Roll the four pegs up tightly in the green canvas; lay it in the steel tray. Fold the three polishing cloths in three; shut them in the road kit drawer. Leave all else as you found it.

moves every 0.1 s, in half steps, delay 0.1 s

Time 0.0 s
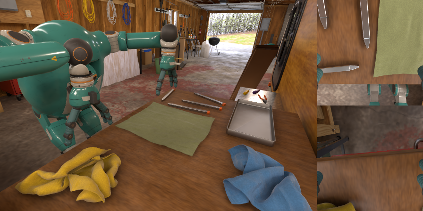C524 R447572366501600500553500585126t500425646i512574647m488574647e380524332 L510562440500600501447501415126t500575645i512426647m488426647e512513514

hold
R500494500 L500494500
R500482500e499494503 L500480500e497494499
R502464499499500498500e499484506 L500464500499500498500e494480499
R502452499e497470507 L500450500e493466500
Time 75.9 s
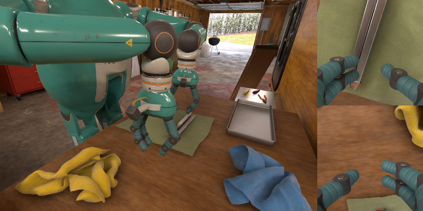C524 R499562333500600500414500552030t500476645i512523647m488523646e426503316 L523566397501600500403501525029t500524645i512477647m488477646e540501469

L505494535501472502500
L505496535501470502500
L504496537500470500500
L505494539500468500500
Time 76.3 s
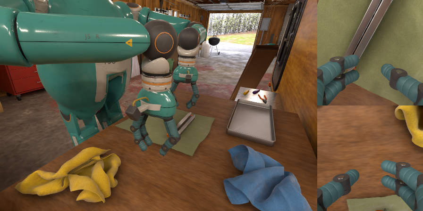C524 R499562333500600500414500552030t500476645i512523647m488523646e426503316 L524565404500600500400500504029t500524645i512477647m488477646e542501476

L505494539500468500500
L504496540500466500500
L504496540500466500500
L505498542501466502500
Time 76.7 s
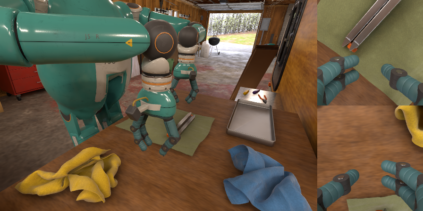C524 R499562333500600500414500552030t500476645i512523647m488523646e426503316 L525563413501600500402501480029t500524645i512477647m488477646e543501485

L505498542501466502500
L504496540500464500500
L504496540500464500500
L504498540500464500500
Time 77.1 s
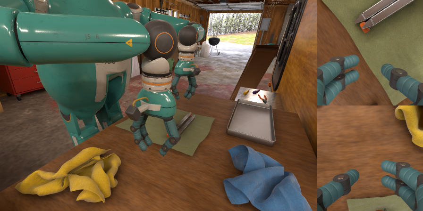C524 R499562333500600500414500552030t500476645i512523647m488523646e426503316 L526563422500600500411500454029t500524645i512477647m488477646e544501494

L502498541501464502500
L501498539501466502500
L502498537500466500500
L502498534500466500500
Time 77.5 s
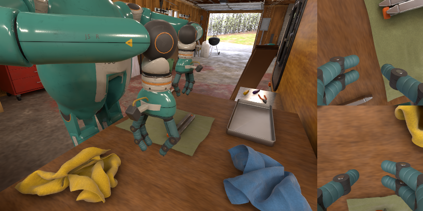C524 R499562333500600500414500552030t500476645i512523647m488523646e426503316 L526562431500600500426500432029t500524645i512477647m488477646e543500503

L502498534500466500500
L499500533500466500500
L497500530500468500500
L498500527501470502500
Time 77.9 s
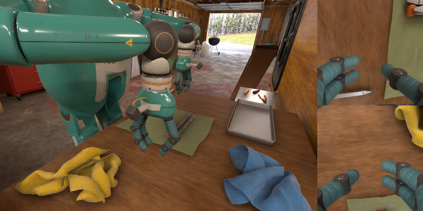C524 R499562333500600500414500552030t500476645i512523647m488523646e426503316 L527562438500600499446500416029t500524645i512477647m488477646e542499511

L497500525501470502500
L496500524500470500500
L495500522500470500500
L495500522500468500500
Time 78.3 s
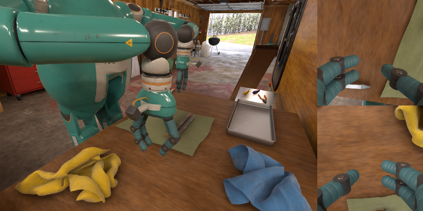C524 R499562333500600500414500552030t500476645i512523647m488523646e426503316 L526562444500600500467500405029t500524645i512477647m488477646e540498517

L495502522500466500500
L494502525500466500500
L492502526500464500500
L492502526501464502500
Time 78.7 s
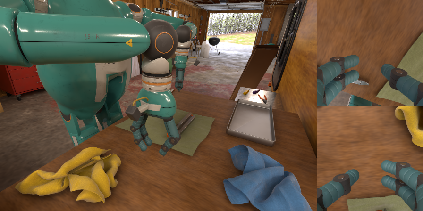C524 R499562333500600500414500552030t500476645i512523647m488523646e426503316 L525562449500600499492500400029t500524645i512477647m488477646e539498522

L493502523501464502500
L491502524500462500500
L491502524500462500500
L490502522500464500500
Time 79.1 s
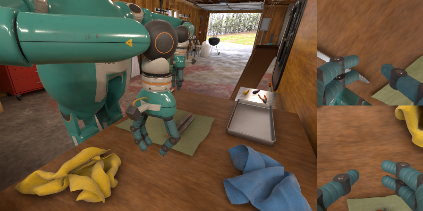C524 R499562333500600500414500552030t500476645i512523647m488523646e426503316 L523562454500600500521500402029t500524645i512477647m488477646e537497528

L490504522500464500500
L490504522500462500500
L490504522500462500500
L490504522500464500500
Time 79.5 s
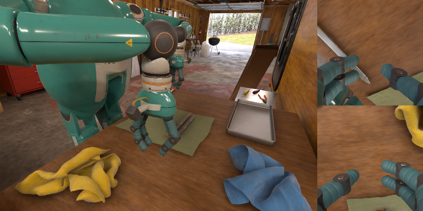C524 R499562333500600500414500552030t500476645i512523647m488523646e426503316 L521563459500600500547500412029t500524645i512477647m488477646e534496532

L492504521501466502500e490488518
L493504519501468502500e492488517
L493506519500468500500e490492518
L491508520500470500500
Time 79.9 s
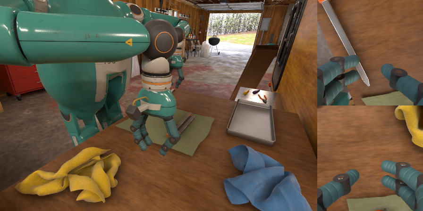C524 R499561333500600500414500552030t500476645i512523647m488523646e426502316 L519564464500600500569500427029t500524645i512477647m488477646e532494537

L494506518500472500500
L492506514500474500500
L491506512500478500500e479544520
L494506513500480500500e465592527
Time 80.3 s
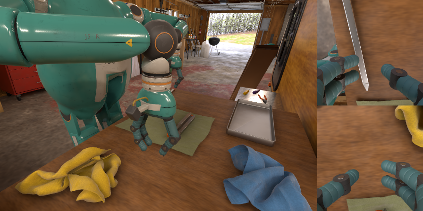C524 R499562333500600500414500552030t500476645i512523647m488523646e426503316 L517565468500600500583500444029t500524645i512477647m488477646e530493540

L496508512500480500500e457606522
L496508512500482500500e459594514
L498506508500486500500e465570508
L497510507500490500500e473552502
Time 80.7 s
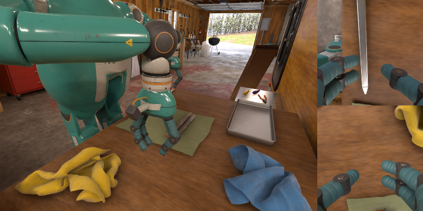C524 R499562333500600500414500552030t500476645i512523647m488523646e426502316 L516566470500600500589500455029t500524645i512477647m488477646e521513545

L499508506502494499500e482528502
L498514504e491516501
L501520502
L498532501500500500500
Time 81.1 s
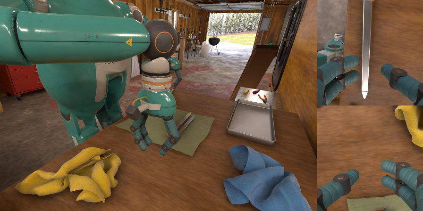C524 R499561333500600500414501552030t500476645i512523647m488523646e426502316 L516569472500600500592500461029t500524645i512477647m488477646e517520545

L500530500
L500526500
L498516501
L500506500
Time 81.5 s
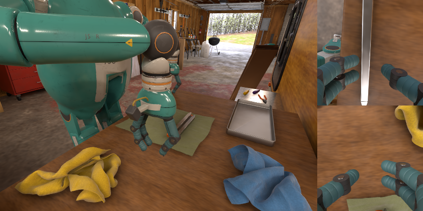C524 R499562333500600500414500552030t500476645i512523647m488523646e426503316 L516575472500600500592500461029t500524645i512477647m488477646e515523546

hold
hold
L499502506
L496504509
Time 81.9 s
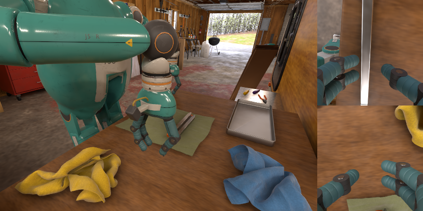C524 R499562333500600500414500552030t500476645i512523647m488523646e426503316 L515576472500600500592500461029t500524645i512477647m488477646e515523546

L496506509
L497508507
L498510504
L498510501
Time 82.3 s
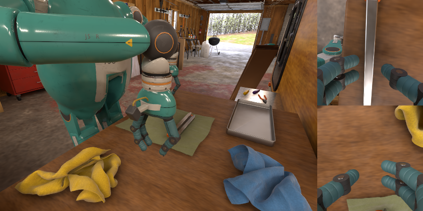C524 R499562333500600500414500552030t500476645i512523647m488523646e426503316 L515577474500600500592500461029t500524645i512477647m488477646e513523548

L500508500
L500508500
hold
hold
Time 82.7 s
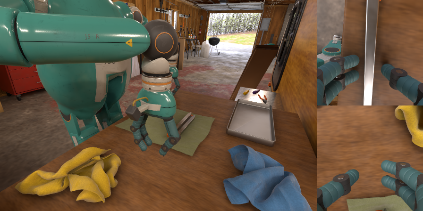C524 R499562333500600500414500552030t500476645i512523647m488523646e426503316 L515579474500600500592500461029t500524645i512477647m488477646e512523548

hold
Lt500495500i500505500m500505500
hold
Lt500495500i500505500
Lt500495500i500505500m500505500
Lt500495500i500505500m500505500
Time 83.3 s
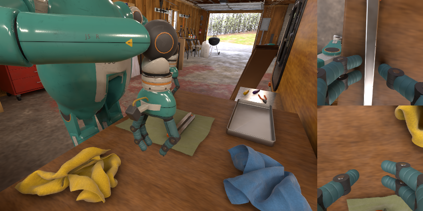C524 R499562333500600500414500552030t500476645i512523647m488523646e426503316 L515579474500600500592500461020t500519645i512482647m488482646e512524548

Lt500495500i500505500
Lt500495500i500505500m500505500
Lt500500499i500501500m500502500
Lt500495497i500504498m500504498
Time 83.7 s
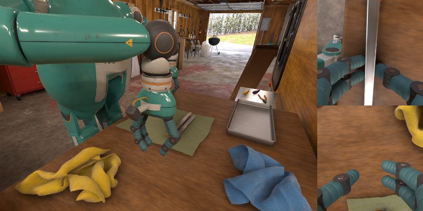C524 R499562333500600500414500552030t500476645i512523647m488523646e426503316 L515579474500600500592500461012t500515646i512486647m488486647e512524548

Lt500489495i500508496m500508496
Lt500484493i500511495m500510495
Lt500485494m500510496
L500500500t500486494
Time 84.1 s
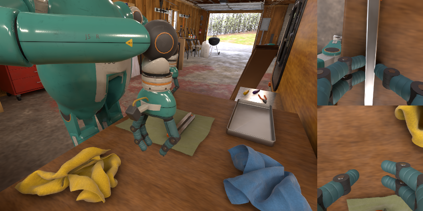C524 R499562333500600500414500552030t500476645i512523647m488523646e426503316 L515579474500600500592500461009t500514645i512487646m488487646e512524548

hold
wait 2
L500488500
L502478499
L502470496
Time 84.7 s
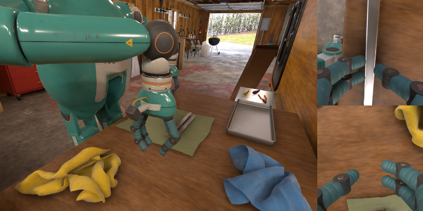C524 R499562333500600500414500552030t500476645i512523647m488523646e426503316 L515578474500600500592500461009t500513645i512487646m488487646e513523548

L502466496
L503470493
L504476491
L505480481
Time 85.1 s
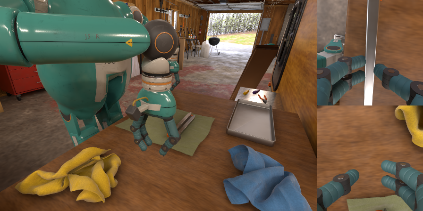C524 R499562333500600500414500552030t500476645i512523647m488523646e426503316 L515571473500600500592500461009t500513645i512487646m488487646e515521547

L505484471
L507486454500502500500e539502452
L509488443500504500500e552486440
L510488433500504500500e556482430
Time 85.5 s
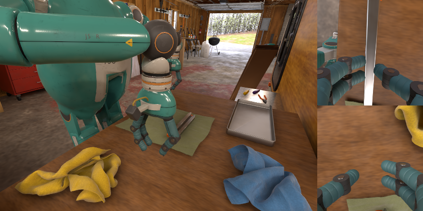C524 R499562333500600500414500552030t500476645i512523647m488523646e426503316 L517568465501600500592499460009t500513645i512487646m488487646e521522540

L510488425500504500500e554486420
L511488415498504501500e549484413
L512490410498504501500e544486407
L513490407500506500500e537484404
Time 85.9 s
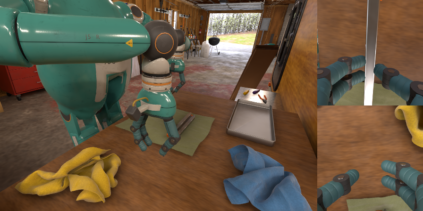C524 R499562333500600500414500552030t500476645i512523647m488523646e426503316 L519566450500600500591500458009t500513645i512487646m488487646e533519522

L513492407500506500500e530484404
L513492407500504500500e519490408
L511494408500504500500
L512494413497504499500
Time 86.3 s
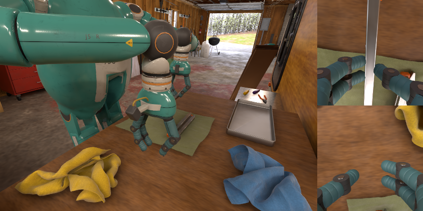C524 R499562333500600500414500552030t500476645i512523647m488523646e426503316 L522564427500600501589500454009t500513645i512487646m488487646e539516501

L511498415497504499500
L512500417500504500500
L512502417500506500500
L513506414
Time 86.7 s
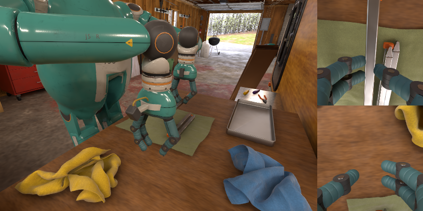C524 R499562333500600500414500552030t500476645i512523647m488523646e426503316 L525564409500600501587501451009t500513645i512487646m488487646e539515483

L511508415499504498500
L508512434499504498500
L507514454
L504516476
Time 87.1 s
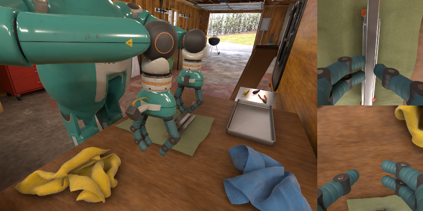C524 R499562333500600500414500552030t500476645i512523647m488523646e426503316 L527566392500600501586500449009t500513645i512487646m488487646e535514467

L502520492
L500520500
L500516500
L500510500
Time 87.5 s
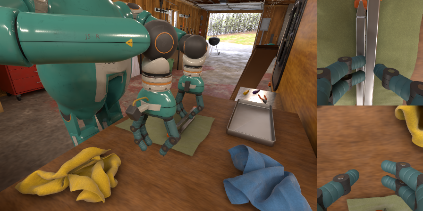C524 R499562333500600500414500552030t500476645i512523647m488523646e426503316 L528570390500600500586500449009t500513645i512487646m488487646e534515464

hold
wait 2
L501500502
L503502501
L504504502
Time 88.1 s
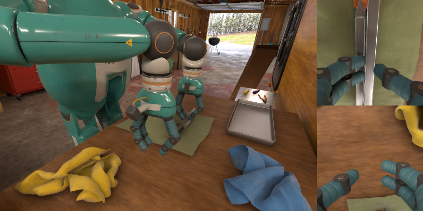C524 R499562333500600500414500552030t500476645i512523647m488523646e426503316 L528571390500600500586500449009t500513645i512487646m488487646e534516464

L504504502
L502504503
L501504502
hold
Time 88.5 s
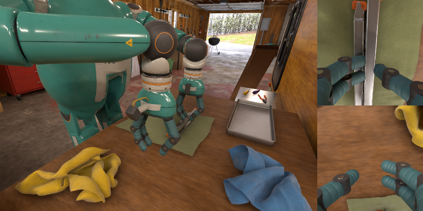C524 R499562333500600500414500552030t500476645i512523647m488523646e426503316 L528572391500600500586500449009t500513645i512487646m488487646e534516465

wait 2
Lt500493497i500506498m500505498
Lt500501500i500501500m500501500
Lt500502500i500499500m500499500
Lt500502500i500497500m500497500
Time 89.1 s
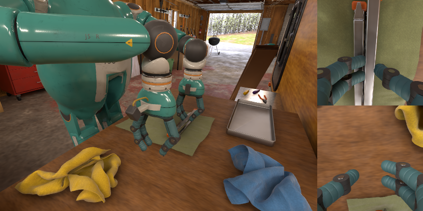C524 R499562333500600500414500552030t500476645i512523647m488523646e426503316 L528572391500600500586500449010t500514645i512487646m488487646e534516465

Lt500503500i500496500m500496500
Lt500506500i500493500m500494500
Lt500506500m500494500
hold
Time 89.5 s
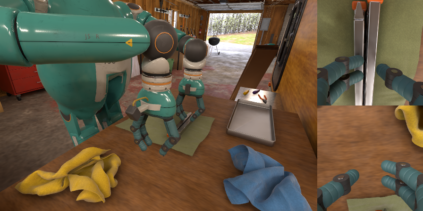C524 R499562333500600500414500552030t500476645i512523647m488523646e426503316 L528572391500600500586500449019t500518645i512482646m488483646e534516465

Lt500502500i500498500
Lt500501500
hold
Lt500501500
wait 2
R510500508t500502499i500498499m500499500 L503492501t500498500i500502500m500501500
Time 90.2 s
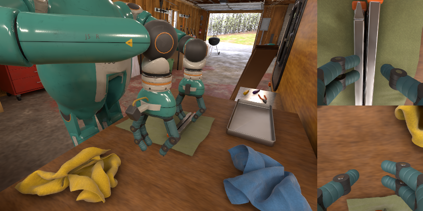C524 R499562333500600500414500552030t500476645i512523647m488523646e426503316 L528572391500600500586500449027t500523645i512478647m488478646e534516465

R519500519t500506498i500494498m500496499 L503486501t500495499i500504499m500503499
R528502530t500502500i500497500m500499500 L506484501t500498500i500502500m500501500
R536502534t500506499i500495499m500496499 L507486503t500501500i500499500
R542502542t500498501i500502501m500500501 L514492503t500502501m500499501
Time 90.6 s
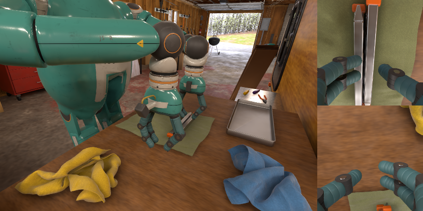C524 R504562338500600500414500552023t500480645i512519646m488521646e430503318 L529570391500600500586500449023t500520645i512481646m488480646e534515465

R548504550 L522498505
R555508558 L534500509
R560512562 L542500511
R561514564 L545500512
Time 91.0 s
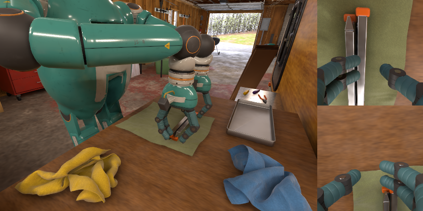C524 R515563349500600500414500552025t500478645i512521647m488521647e442506324 L535569393500600500586500449026t500522646i512479646m488479647e535514467

R557516561 L545500512
R545516550 L540500511
R535516537 L530500507
R525518525 L521504503
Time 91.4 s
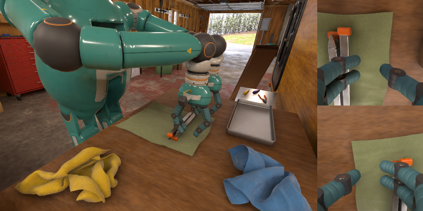C524 R525566360500600500414500552026t500478645i512521647m488521647e455508335 L543569395500600500586500449026t500522646i512479646m488479647e537512469

R517520516 L515512502
R511524510 L510520501
R507524507 L507522500
R506520506 L506522501
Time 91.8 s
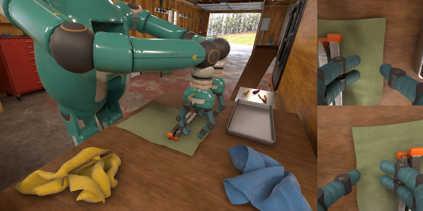C524 R529571364500600500414500552026t500478645i512521647m488521647e459510339 L547572395500600500586500449026t500522646i512479646m488479647e537512469

R505514504 L503518501
hold
L501502502
hold
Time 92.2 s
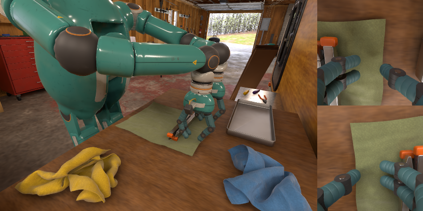C524 R530574365500600500414500552026t500478645i512521647m488521647e459511341 L548575396500600500586500449026t500522646i512479646m488479647e536514469

R500500500
Lt500499500
R500504500 L500504500t500496499i500502500m500503499
R498508501 L498508501t500499500m500502500
R498512501 L496514500t500497499m500503499
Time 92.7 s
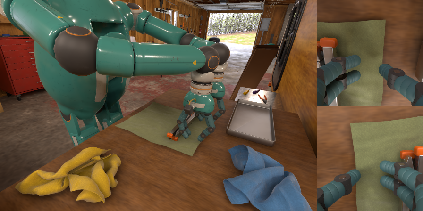C524 R530575365500600500414500552026t500478645i512521647m488521647e459511341 L548576396500600500586500449023t500520645i512480646m488480646e536514469

R498514501 L497514499t500501500m500500501
R498512501 L498512501
R498510501 L498510501m500499500
hold
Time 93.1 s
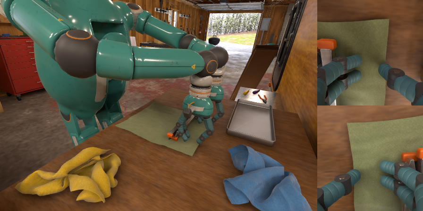C524 R530577365500600500414500552026t500478645i512521647m488521647e459513341 L547578396500600500586500449022t500520645i512481646m488480647e536515469

L500502500
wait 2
R500502500 L500502500
R500504500 L500504500
R500506500 L500506500
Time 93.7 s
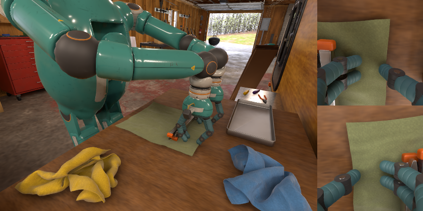C524 R530578365500600500414500552026t500478645i512521647m488521647e459513342 L547579396500600500586500449023t500520645i512481646m488480646e536516469

R500506500 L500506500
L500506500
R500508500 L500508500i500499500
hold
R500506500t500499501 L500506500t500500501i500499501m500500501
Rt500502499i500497499m500497499 Lt500498500i500501500m500502500
